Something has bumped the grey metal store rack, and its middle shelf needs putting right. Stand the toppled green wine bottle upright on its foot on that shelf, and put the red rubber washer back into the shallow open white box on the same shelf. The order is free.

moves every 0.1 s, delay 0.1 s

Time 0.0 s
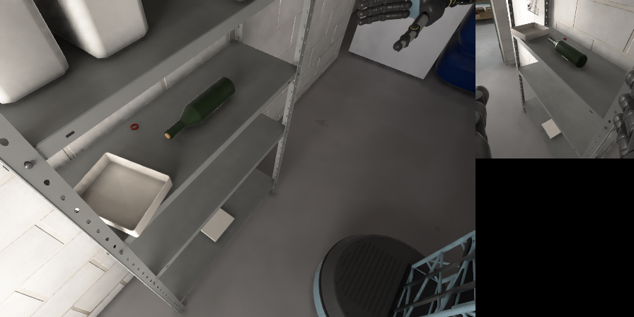C554 R603614450409531472470498595152t500408676i530590678m500590678r470590678e674490417

hold
Ri500503499r500503499
Ri500513494r500513494
Ri500520490r500520490
R500500500i500527483r500527483
Ri500521485r500521485
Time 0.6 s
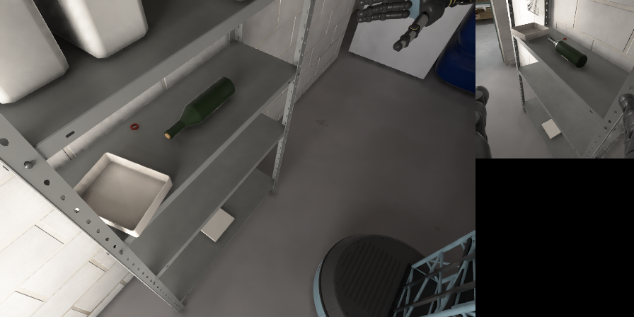C554 R603614450409531472470498595152t500407676i530610668m500590678r470610668e674490417

Ri500514489r500514489
Ri500507494r500507494
hold
hold
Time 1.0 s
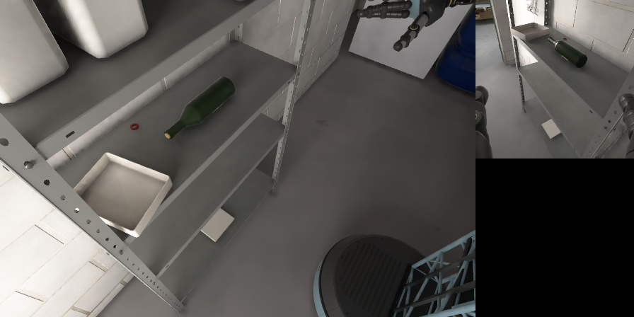C554 R603614450409531472470498595152t500407676i530624658m500590678r470624658e674490417

R500502500
R500507500e500507500
R500514500e500515499
R500521499e500522500
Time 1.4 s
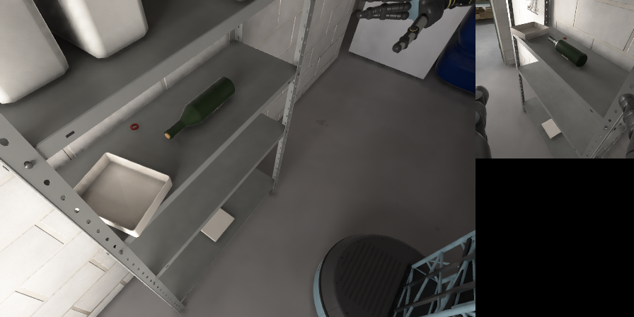C554 R603616450409531472470498595152t500407676i530624657m500590678r470624657e674491418

R500526499e500525503
R500526500e500525503
R500523501e500523501
R500522500e500522500
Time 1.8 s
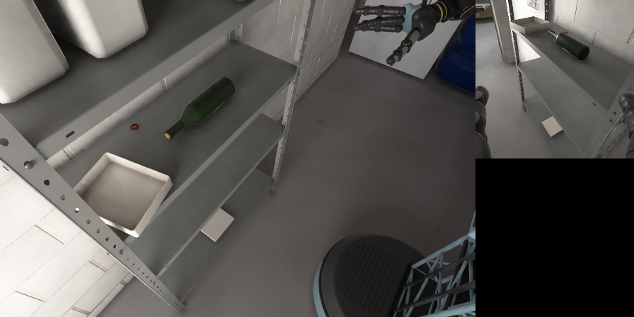C554 R603626450409531472470498595152t500407676i530624657m500590678r470624657e674500418

R500522499e500522500
R500522500e500522500
R500520500e500521499
R500521500e500521499
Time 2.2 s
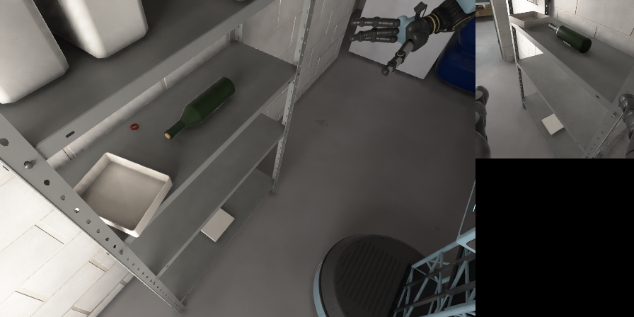C554 R603636450409531472470498595152t500407676i530624657m500590678r470624657e674512418

R500522499e500522500
R500521500e500521499
R500515500e500517496
Re500509496
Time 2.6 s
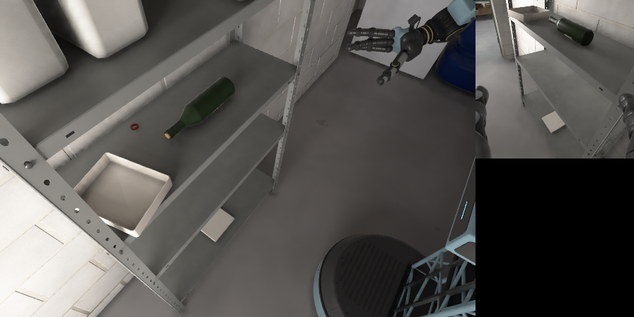C554 R603644450409531472470498595152t500407676i530624657m500590678r470624657e674519418

hold
R500500500
hold
hold
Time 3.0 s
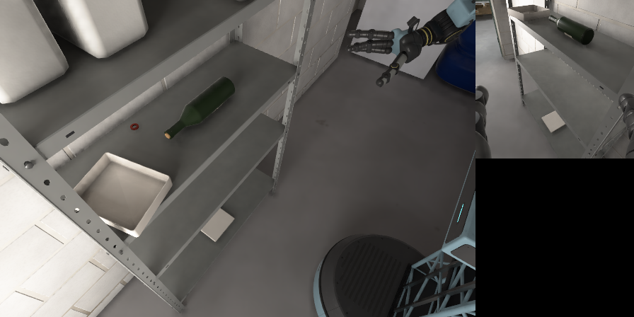C554 R603645450409531472470498595152t500407676i530624657m500590678r470624657e674521417

R490500496500500497500t500501500m500499500
R479499493500501495500t500504500m500496500
R467498488499502492500t500508500m500493500
R461497485499502490500t500510500m500491500
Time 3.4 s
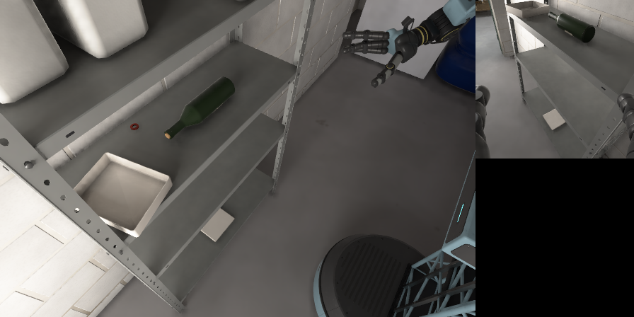C554 R597645449410535472471500596152t500410676i530625657m500587679r470625657e671519416

R455497483500502488500t500510500m500490500
R451497481500503487500t500509499m500490499
R449496479501503487500t500507499m500490499
R450496479501503487500t500506500m500490500
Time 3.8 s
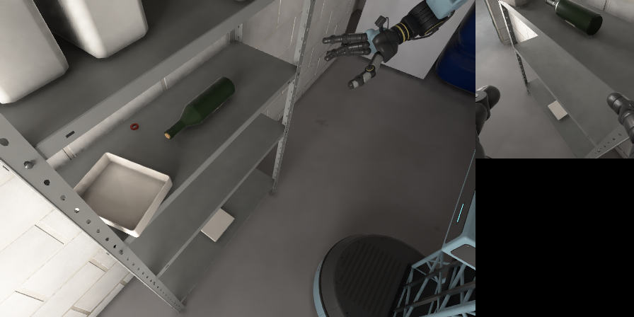C554 R575644440418551475475507597125t500424676i530625657m500572678r470625657e655509404

R450497479502504487500t500506500m500490500
R449497478502504487500t500507500m500489500
R450497477502504488500t500508500m500488500
R451497477503505489500t500508500m500488500
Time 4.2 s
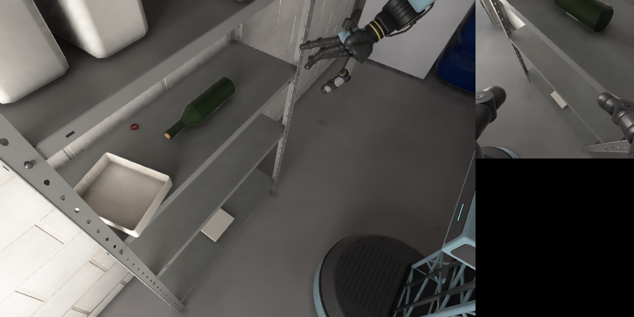C554 R555644432427565479481510598105t500431676i530625657m500559678r470625657e643502393

R451498477504505489500t500508500m500489500
R451498475504505489500t500509499m500489496
R451498474505505490500t500509499m500489491
R453499474505505491500t500509500m500489487
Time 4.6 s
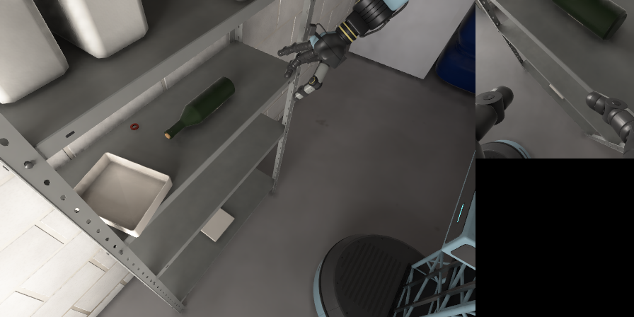C554 R537643423436576486488508599084t500439676i530625657m500546676r470625657e634500385

R457500475505504493500t500510500m500490486
R461500477505504495500t500510499m500490491
R464500478505504495500t500510494m500496496
R465500478505504496500t500511489m500497499
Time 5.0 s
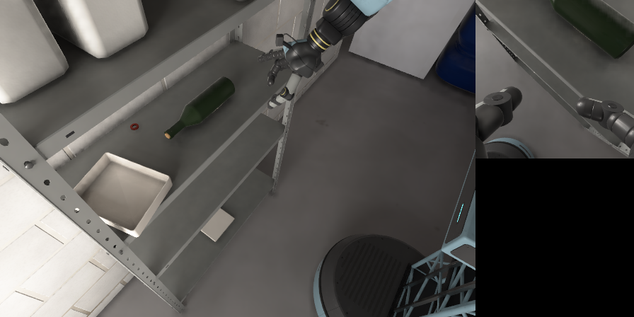C554 R520644414443582495495503600059t500450675i530625657m500532661r470625657e622499376

R465501477506504496500t500511485e478502481
R468502478505504497500t500510487e480503484
R471501480505504498500t500507495m500498499e480503483
R474502481504503498500t500503503i500496503m500489496r500496503e478503480
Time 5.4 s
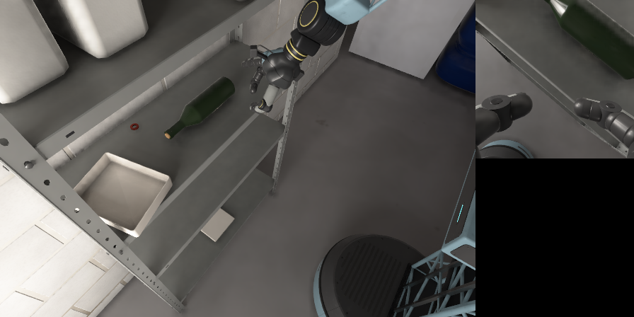C554 R506644405448585504501496600043t500464659i530625657m500531660r470625657e613500368

R474502481504503499500t500496503i500501500m500499500r500501500e477504476
R475502482504503499500t500499498i500501499m500502501r500501499e477504474
R477502482504503499500t500502497e478505472
R476501482504503499500t500503497e477505469
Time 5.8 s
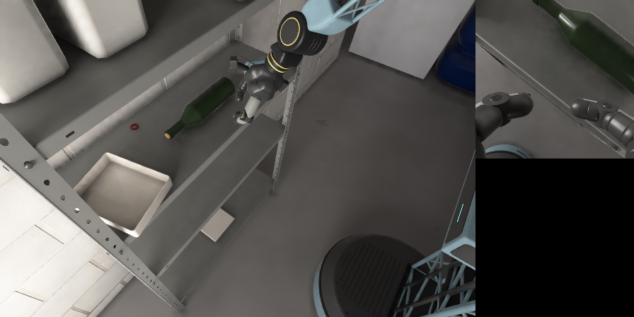C554 R494645397450586511505490599040t500465659i530624657m500529660r470624657e601502357

R476502482504503499500t500499500m500499500e477507467
R476501481504503499500t500502499m500501500e478507465
R477501481504503499500e479508464
R479501482504503500500e480508463
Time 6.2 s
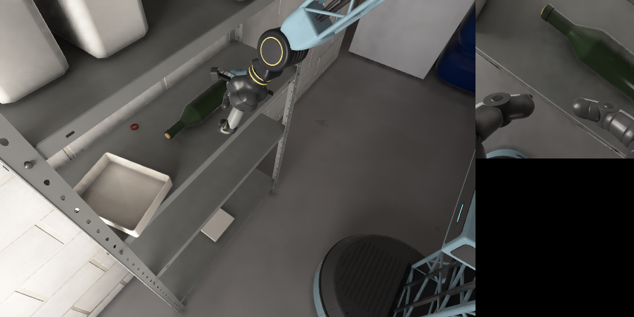C554 R485646391452586516508486599040t500466658i530624657m500529660r470624657e594504347

R483501485504502500500e484508467
R490500491
hold
hold
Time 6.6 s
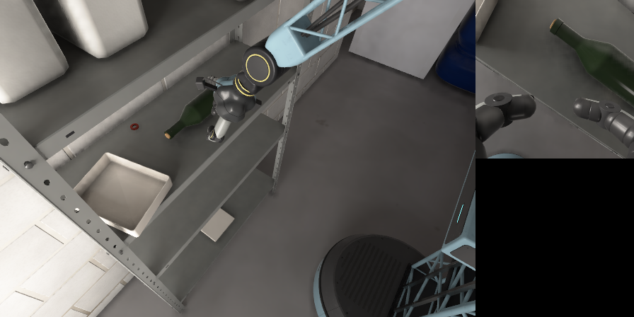C554 R479646386452585521511482598039t500468658i530624657m500530660r470624657e587507335

hold
hold
Re498501495
hold
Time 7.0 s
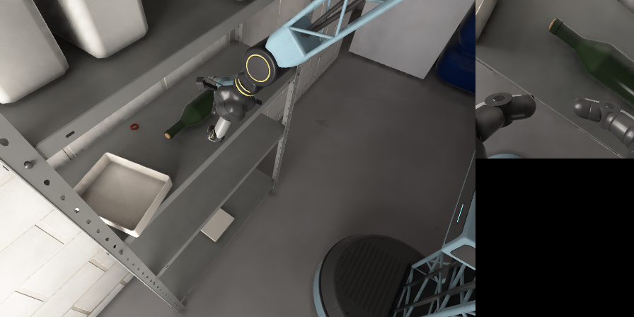C554 R479646386452585521511482598039t500468658i530624657m500530660r470624657e587507335

Re497502489
R500500500
Re496502487
Re496503486
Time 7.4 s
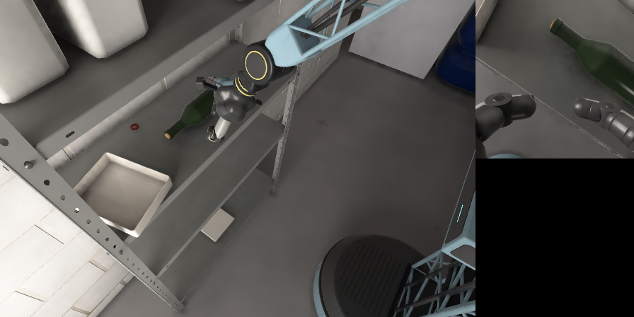C554 R479646386452585521511482598039t500468658i530624657m500530660r470624657e586508330

Re496503486
Re496503487
Re495503486
Re495504484
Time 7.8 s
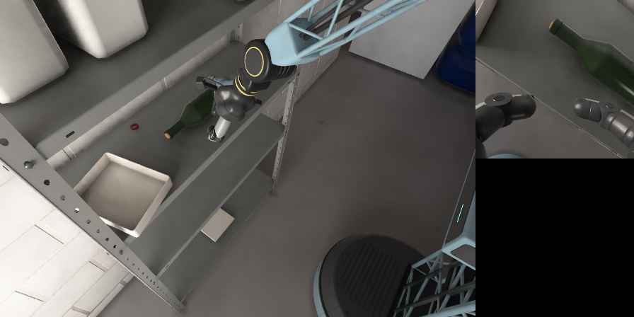C554 R479646386452585521511482598039t500468658i530624657m500530660r470624657e584509326

Re495505483
Re495506482
Re494507481
Re494508480
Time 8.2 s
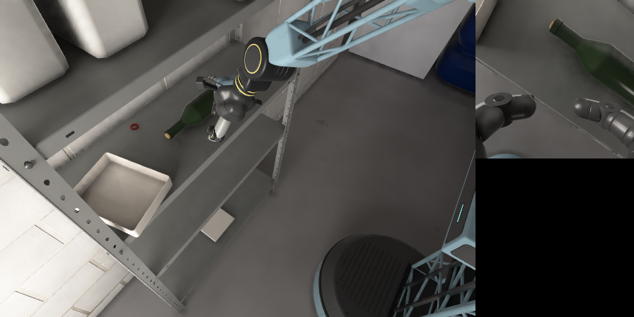C554 R479646386452585521511482598039t500468658i530624657m500530660r470624657e581512318

R500499500e494508479
Re493510477
Re492511476
Re491513475
